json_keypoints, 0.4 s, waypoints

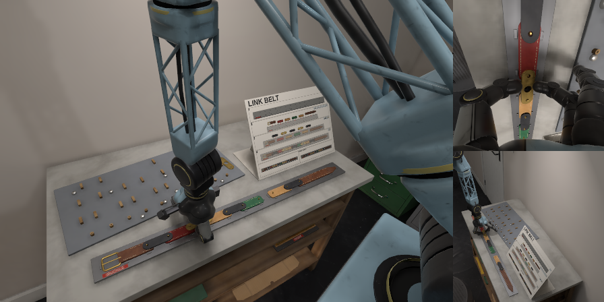R 542 27 18, 17 -10 -98, 96 -20 18, 18, tips 0 -23 157, 30 95 176, 0 18 160, -30 99 175. Camera 161 298 633, 57 -57 -59, -67 -74 6
{"arm": {"points": [522.0, 38.4, 135.8, 523.6, 30.4, 14.6, 560.0, 22.7, 21.5], "thumb": [0.0, -23.4, 157.5], "index": [30.3, 94.6, 176.2], "middle": [0.0, 17.8, 160.1], "ring": [-30.3, 99.4, 174.9]}}

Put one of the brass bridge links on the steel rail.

{"arm": {"points": [522.0, 38.3, 135.9, 523.5, 30.4, 14.7, 560.0, 22.6, 21.6], "thumb": [0.0, -24.5, 157.6], "index": [30.3, 95.2, 176.0], "middle": [0.0, 18.8, 160.1], "ring": [-30.3, 99.2, 175.0]}}
